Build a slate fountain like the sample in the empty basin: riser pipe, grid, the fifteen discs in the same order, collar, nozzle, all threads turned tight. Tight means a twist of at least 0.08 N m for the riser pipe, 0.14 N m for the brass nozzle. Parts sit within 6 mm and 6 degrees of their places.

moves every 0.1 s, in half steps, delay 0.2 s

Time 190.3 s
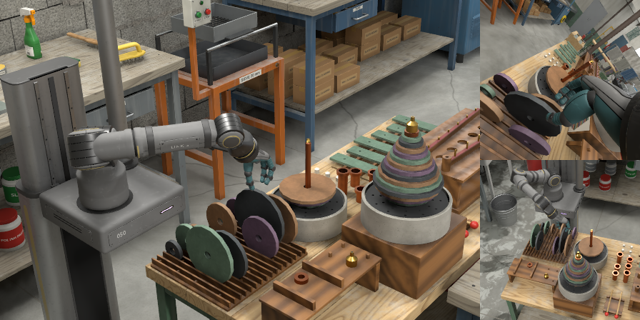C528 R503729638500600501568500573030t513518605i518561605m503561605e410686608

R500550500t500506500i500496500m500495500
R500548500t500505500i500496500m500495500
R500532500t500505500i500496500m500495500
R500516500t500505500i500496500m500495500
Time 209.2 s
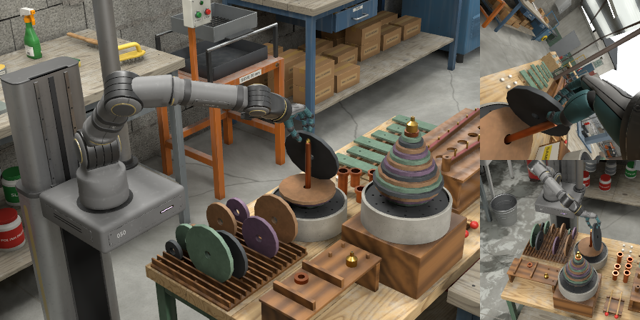C528 R533714673533593512559469575023t513521605i517555606m504557605e428665633

Rt500505500i500494500m500495500
Rt500505500i500493500m500495500
Rt500505500i500493500m500495500
Rt500501500i500498499m500495500
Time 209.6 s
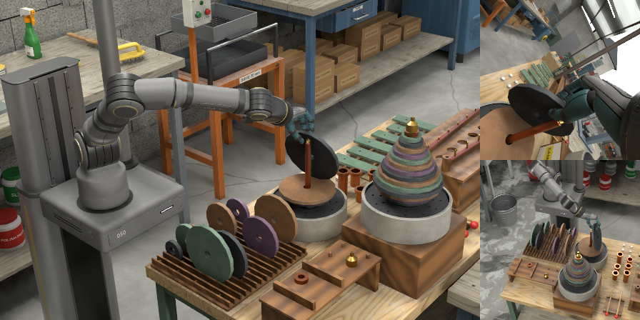C528 R534715673534593512559469575011t513526605i518549606m504552605e429666633

Rm500495500
Rt500505499i500496499m500499500
Rt502518494i499487496m500496497
Rt504530487i498479491m500492495
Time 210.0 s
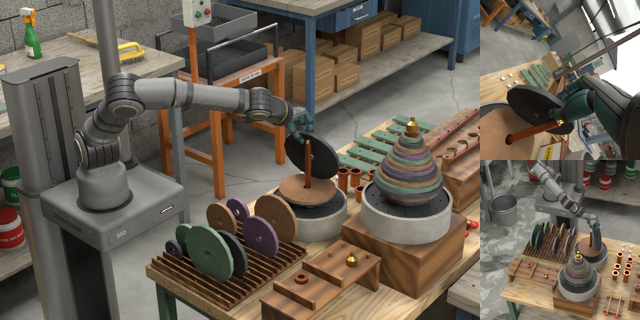C528 R534715673534593512559469575009t512526605i518547606m504547606e429666633

Rt505536481i497473486m500489493
hold
hold
R502486502m502490495
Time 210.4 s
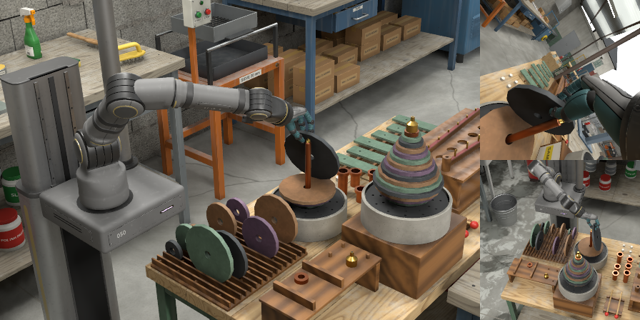C528 R534715673534593512559469575005t512528605i518545606m502547605e429666633

R503472508
R502450522
R492434535500498502500
R479438544498494516500m501487493
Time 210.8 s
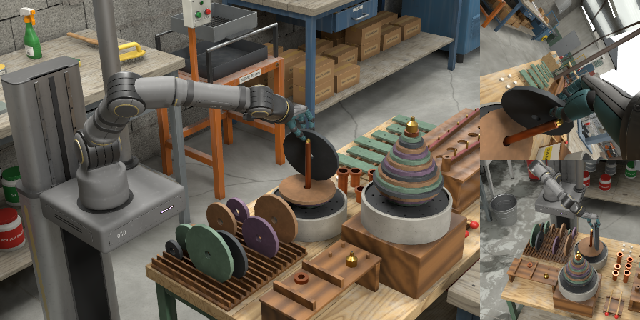C528 R535713674533594512559469575005t511529605i518545606m503548606e429665633

R465448545495490532500
R455460548487486545500
R448466551477486548500
R449472545467482545500
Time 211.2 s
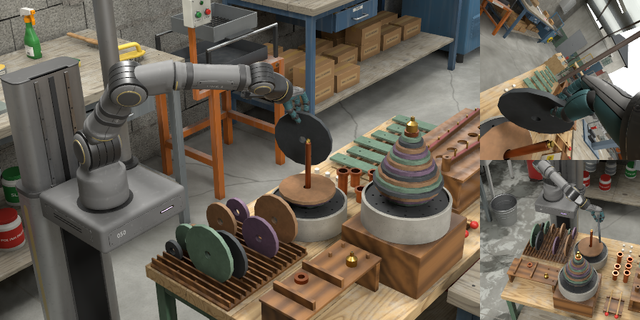C528 R531704681521597511559478578005t510529605i519545606m504548606e430662640

R450474533460480540500t508534481m500487492
R454478513456474534500
R460480496455470529500
R463482486455466526500
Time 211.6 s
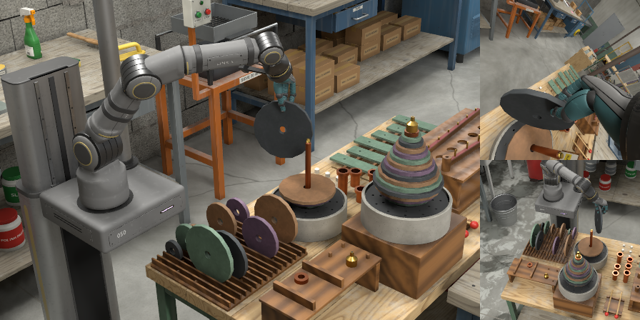C528 R521700688495600493552509585005t510529605i519544606m505548606e436661650

R464484480453464523500
R464484480452464519500t509535481
R462484480452464517500
R462484480450462513500
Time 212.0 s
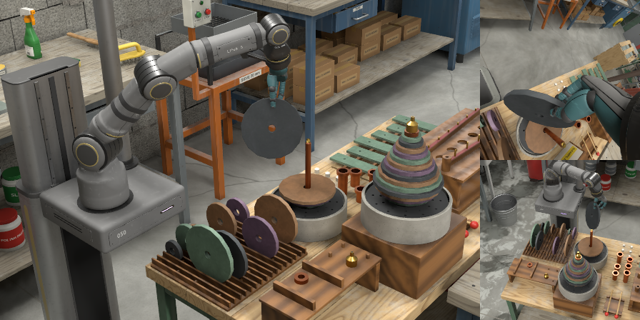C528 R515697686485592464531539587005t511529605i519544606m506548605e443665657

R462486480451462509500
R462486480449462505500
R466490480447462503500
R476494483448462501500
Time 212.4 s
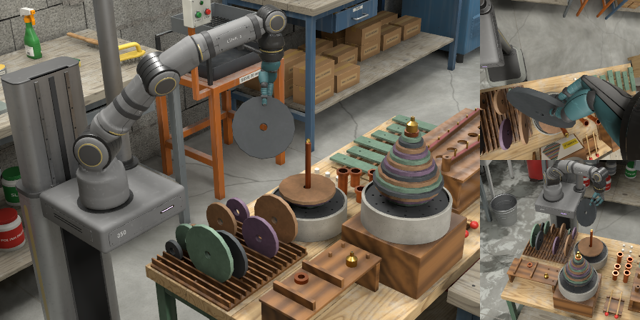C528 R509695681490577436509564576005t512528605i519545606m506547605e444665664

R487500487448464497500
R501506492450464495500
R513512495448464493500
R528518501449464489500
